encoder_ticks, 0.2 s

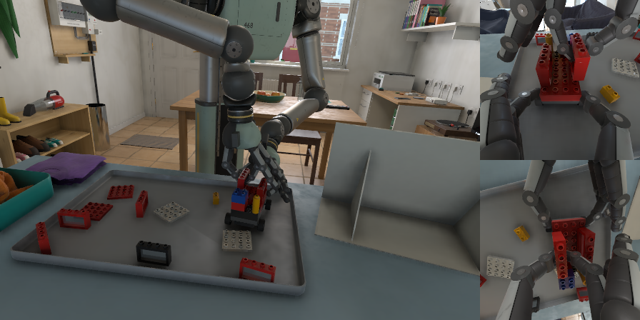R joints 75 57 -97 111 -68 -16 99, 463 -266 98, 9 8 -99, 74 67 11, 0, tips 0 -9 144, 23 90 140, 0 5 146, -23 84 143. L joints 17 11 -76 89 16 -26 108, 451 -214 49, 60 -67 -44, -77 -64 -7, 58, tips 0 40 145, 23 -82 144, 0 -36 146, -23 -84 143. Torso joints 789. Base. Camera 984 -638 410, -76 52 -38, 54 84 6
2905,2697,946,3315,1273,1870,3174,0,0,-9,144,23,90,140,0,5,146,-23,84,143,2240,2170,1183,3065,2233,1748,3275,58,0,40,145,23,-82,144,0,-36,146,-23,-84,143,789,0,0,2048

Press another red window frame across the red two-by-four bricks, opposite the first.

2888,2707,945,3311,1306,1855,3151,0,0,2,139,23,90,140,0,-11,136,-23,88,140,2240,2169,1183,3063,2234,1748,3275,44,0,28,144,23,-82,144,0,-20,143,-23,-88,139,788,0,0,2048
